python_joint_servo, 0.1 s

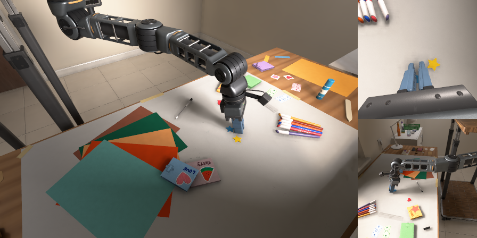R joints 55 90 90 32 99 74 -30, 609 -766 17, 17 -27 -95, -84 -54 0, 12. Torso joints 89. Camera 216 -990 468, 38 60 -71, 83 -56 -2
arm.servo_j([0.951, 1.574, 1.574, 0.555, 1.731, 1.284, -0.528])
arm.gripper.move(0.012)
torso.move(0.089)

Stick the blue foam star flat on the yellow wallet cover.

arm.servo_j([0.952, 1.572, 1.575, 0.555, 1.732, 1.282, -0.529])
